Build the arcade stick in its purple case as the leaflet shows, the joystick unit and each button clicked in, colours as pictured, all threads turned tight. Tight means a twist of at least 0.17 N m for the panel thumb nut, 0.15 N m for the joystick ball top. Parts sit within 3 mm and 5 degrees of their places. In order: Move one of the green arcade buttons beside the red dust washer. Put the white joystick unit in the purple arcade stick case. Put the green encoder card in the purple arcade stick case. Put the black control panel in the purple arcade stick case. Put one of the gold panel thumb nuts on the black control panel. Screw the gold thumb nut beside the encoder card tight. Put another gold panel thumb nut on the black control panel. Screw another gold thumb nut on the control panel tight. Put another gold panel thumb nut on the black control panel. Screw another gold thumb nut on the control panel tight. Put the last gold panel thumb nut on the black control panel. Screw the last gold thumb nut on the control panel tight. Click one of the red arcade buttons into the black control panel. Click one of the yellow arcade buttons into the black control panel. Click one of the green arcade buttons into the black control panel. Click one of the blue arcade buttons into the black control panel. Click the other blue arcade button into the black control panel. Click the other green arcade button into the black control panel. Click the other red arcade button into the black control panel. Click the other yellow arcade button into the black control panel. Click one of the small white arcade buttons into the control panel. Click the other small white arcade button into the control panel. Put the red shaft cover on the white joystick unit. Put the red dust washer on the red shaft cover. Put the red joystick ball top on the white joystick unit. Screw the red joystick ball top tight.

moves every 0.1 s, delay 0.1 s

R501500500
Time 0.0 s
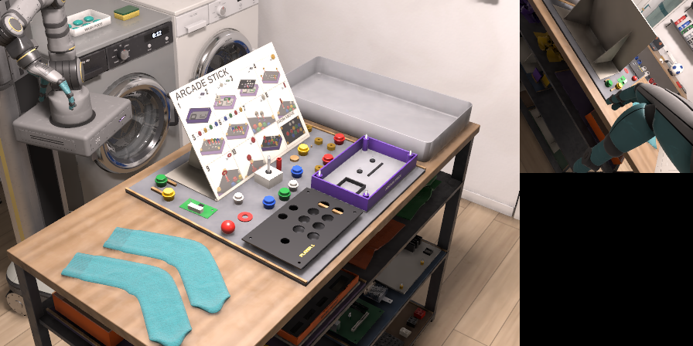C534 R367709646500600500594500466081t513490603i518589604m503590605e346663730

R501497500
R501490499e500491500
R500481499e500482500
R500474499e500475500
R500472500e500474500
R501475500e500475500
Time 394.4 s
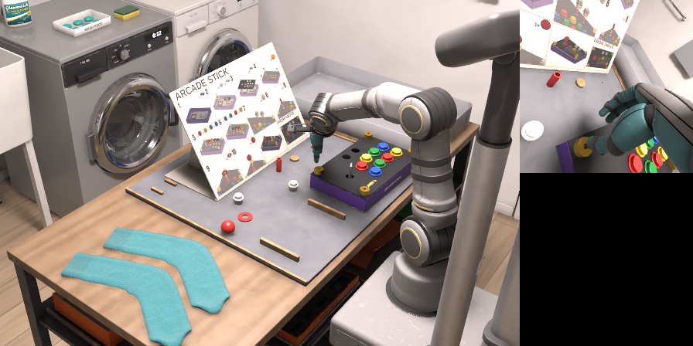C534 R533731613500600500508500600032t512517605i518561606m504561605e582653532

R465516488
R480511493
hold
hold
hold
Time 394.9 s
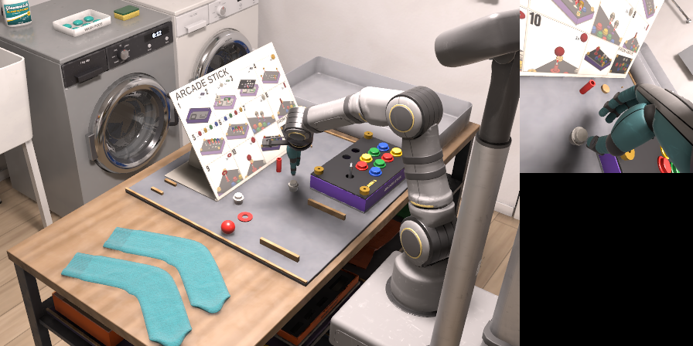C534 R526735610500600500508500600032t512517605i518561606m504561605e579654536

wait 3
R501500501
hold
hold
R500504501
R500509500
R500516500
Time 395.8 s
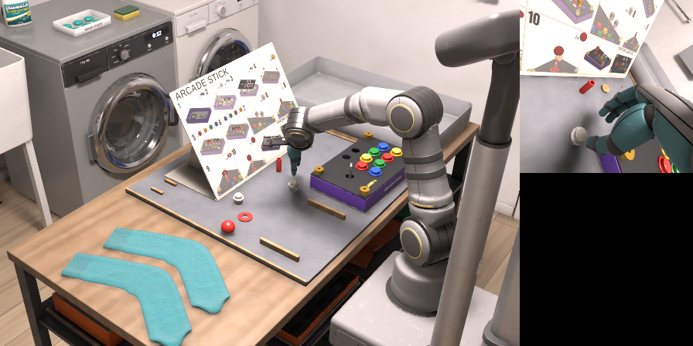C534 R526736610500600500508500600032t512517605i518561606m504561605e579655537

R500520500
R500520500
R500518500
R500514501
R500512501
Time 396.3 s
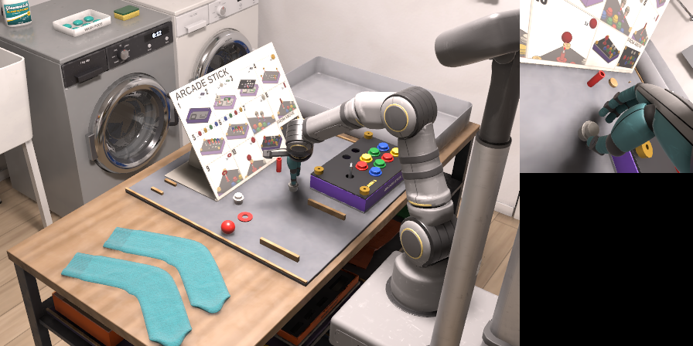C534 R526744610500600500508500600032t512517605i518561606m504561605e577656540

hold
R500503500
hold
Rt501504500i500496500m500498500
Rt501506500i500494500m500496500
hold
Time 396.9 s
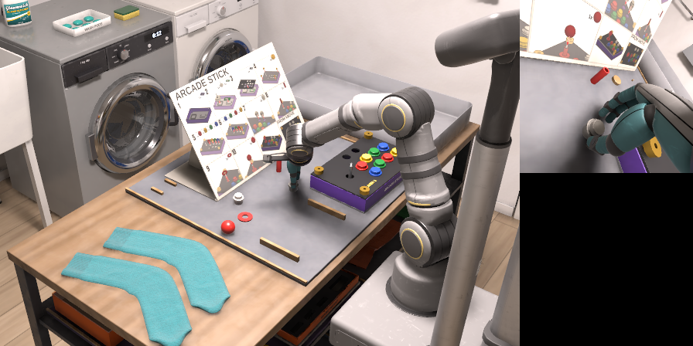C534 R526746610500600500508500600029t512519605i518560606m504560605e576657540

Rt500505500i500494500m500496501
Rt500504500i500494500m500496500
Rt500504500i500494500m500495500
Rt500505500i500494500m500494500
Rt500500499i500499499m500495500
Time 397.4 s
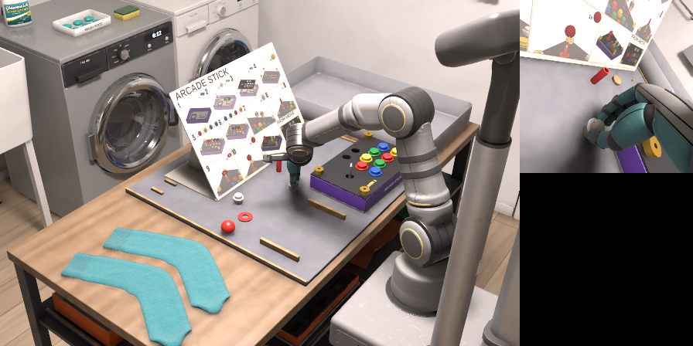C534 R526746610500600500508500600015t513525605i518552606m504553605e576657540

Rm500495500
Rt500506498i499494498m500499499
Rt501510498i499492498m500499499
Rt501511498i499492498m500499498
Ri500492498m500499499
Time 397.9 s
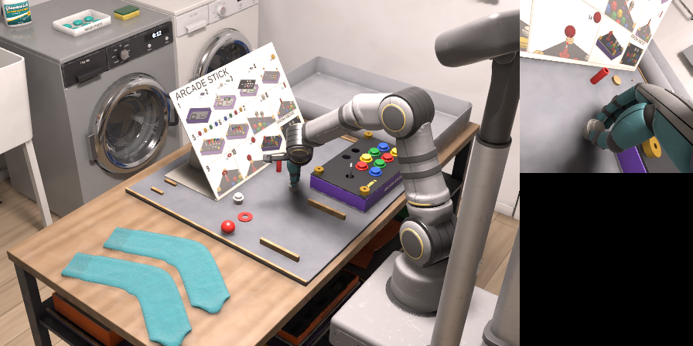C534 R526746610500600500508500600013t512525604i518551606m504550605e576657540

Rt501509498
Rt501510498i500491498
Rt501511497i499490497m500498500
hold
Rt502512497
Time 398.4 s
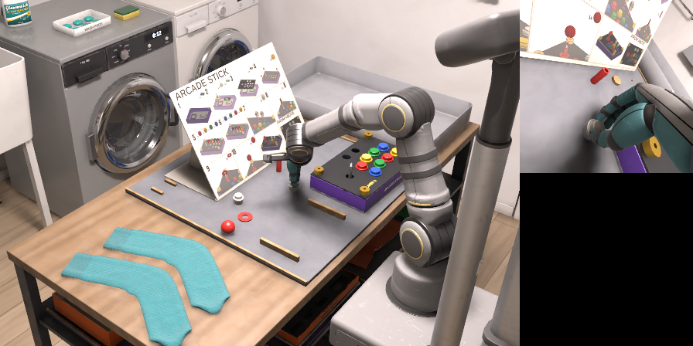C534 R526746610500600500508500600012t512525605i519550606m503550605e576657540

R500498501
R501485501t503513496i499490496
R502468502i499489496
R510453506500499500500
R520449512
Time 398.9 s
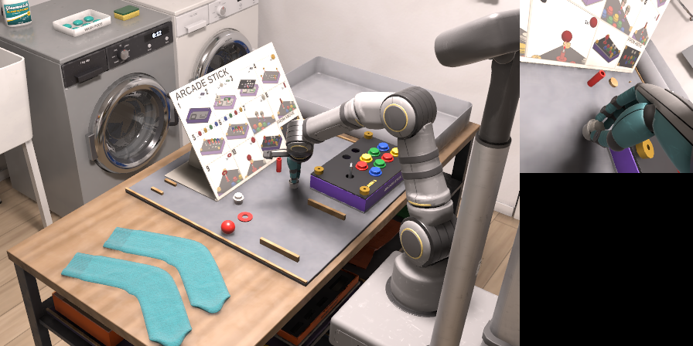C534 R527737611499600500508500600012t512526605i519550606m503550605e579655537

R534457521
R543469527500499500500t502511497i499490496m500499499
R551483532
R554492533
R555500534
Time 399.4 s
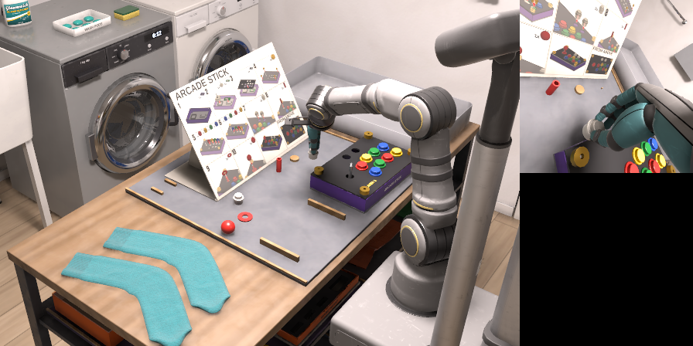C534 R543724621499600500507500600012t512526605i519550606m503550605e586652533

R552506532500499499500t503511497i498490497m500499500
R542517525
R528524517
R514521508i499489496
hold
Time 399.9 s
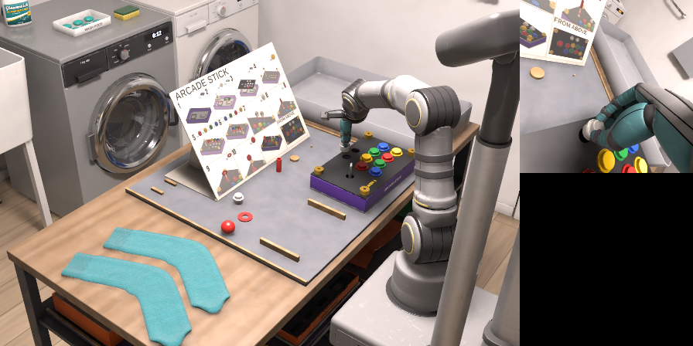C534 R562730632500600500506500600012t513526605i518551606m503550605e587654538

hold
hold
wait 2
R499500500
R498500500
hold
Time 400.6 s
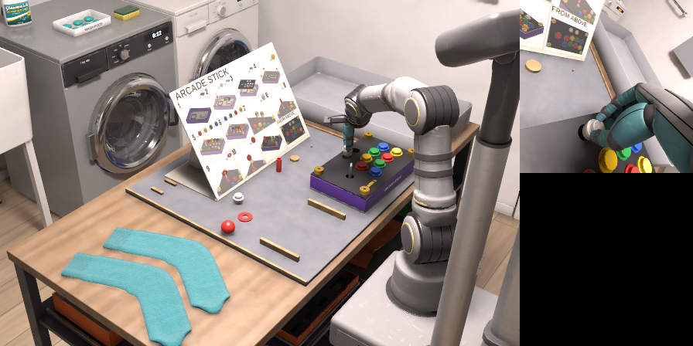C534 R562731632500600500506500600012t513526605i518550606m503550605e587654538

hold
hold
R500503500502500500500
R500507500504500499500
R500510500
R499511500
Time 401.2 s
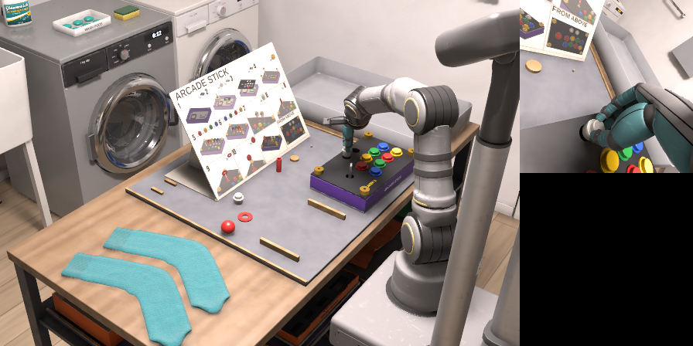C534 R562733632501600503506497600012t513526605i518550606m503550605e587654538

R499513500
R499515500
R500516501
R500516500
R500516500t502513496
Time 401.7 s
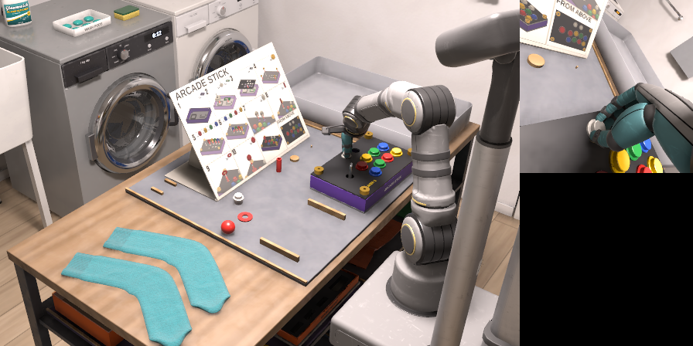C534 R562737632501600505506495600012t512525605i518550606m503550605e586654540

R500514500t501514496m500498499
R500505500t502516495i499489496
R500497500
R500495501
R500495500
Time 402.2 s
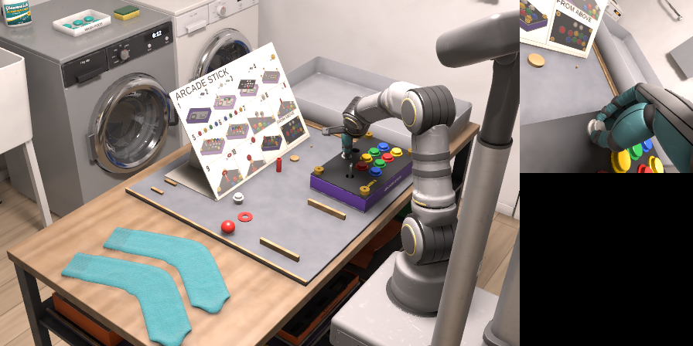C534 R562737632501600504506496600012t512526604i518550606m503550604e586654539

Rt502514496
Rt502515496
hold
Rt501511497i500491497
Rt500504499i500497499m500499500
Rt500499500i500501500m500501500
Rt500499500i499502500m500502500
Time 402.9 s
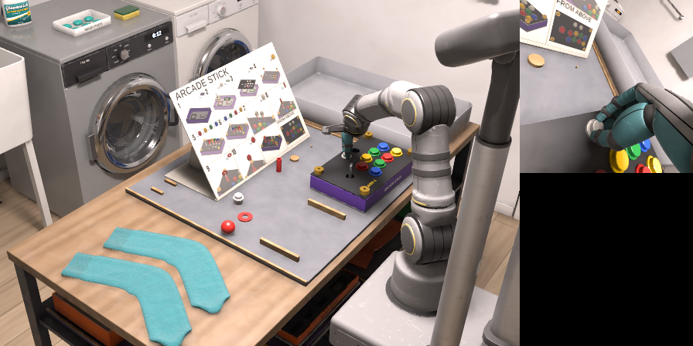C534 R562736632501600504506496600013t512525605i518551606m503550605e586654539

Rt500498500i500502500m500503500
Rt500497500i500503500m500503500
Rt500494500i500507500m500506501
Rt501496500m500506501
hold
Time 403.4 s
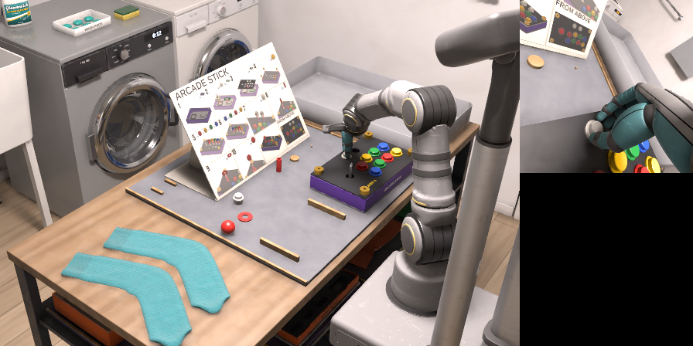C534 R562736632501600504506496600024t512520605i518557606m503556605e586654539

hold
hold
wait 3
R495488499
R489478495t500499500m500502500
R474475487t500497500i500503500m500504500
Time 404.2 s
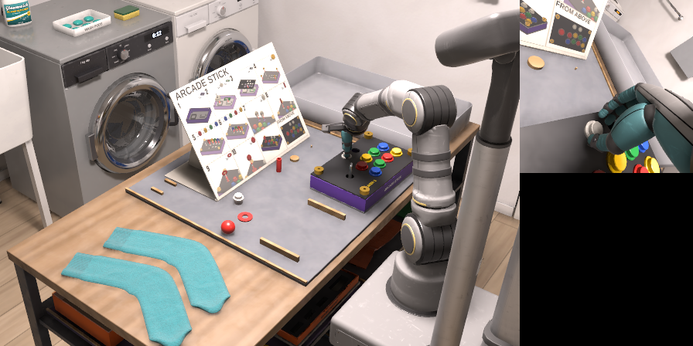C534 R560731631501600504506496600027t512520605i518559606m503559605e587653537

R460483479499500500500
R450491475
R447496474
R447498474499499501500
R446500473
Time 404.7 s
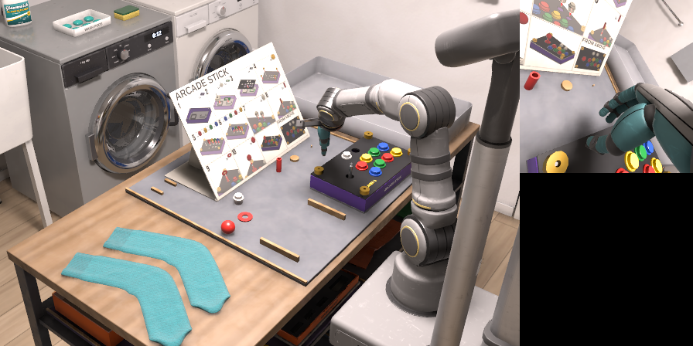C534 R538728620501600503506497600032t512517605i518562606m503562605e583653534

R447501473
R447502473499500500500
R447503473e484507510
R447505473
R447506473499499501500
